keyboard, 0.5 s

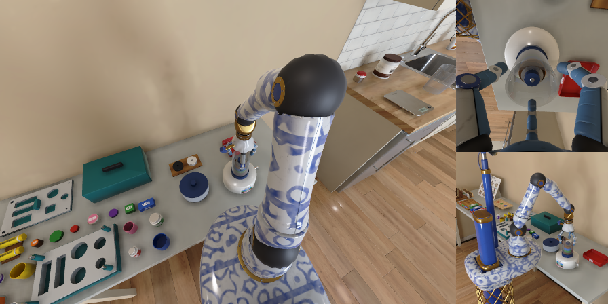R 59 631 446, 0 100 0, 1 0 100, 92, tips 0 -53 146, 47 27 147, -47 27 146. Base. Head -17 53. Camera 829, 0 80 61, 100 0 0

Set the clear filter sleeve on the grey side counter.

> d1 q2 x11 thumb 0 5 0 index -4 -3 0 middle 4 -2 0
